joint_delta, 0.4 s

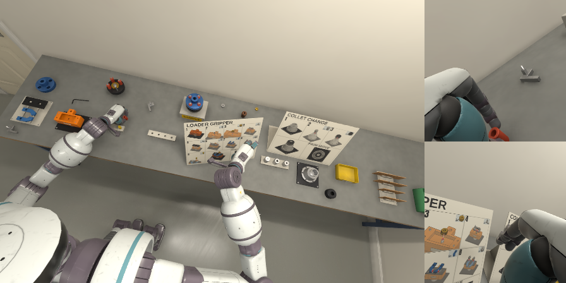R joints 4 65 19 134 24 -81 60, 568 -517 246, 30 -17 -94, 81 -48 35, 119, tips 21 -14 152, 30 130 154, 6 130 155. L joints 33 33 -26 116 9 -67 35, 703 190 36, 27 -1 -96, -96 4 -27, 7, tips 21 -37 153, 24 -74 155, 8 -54 89. Torso joints 520. Base. Camera 231 -329 1169, 37 -3 -93, 20 -97 11

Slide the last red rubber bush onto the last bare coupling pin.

Rt500500500i500500500m500500500 L500500500500500500500507t501506500i500494499m500500500 B500500500
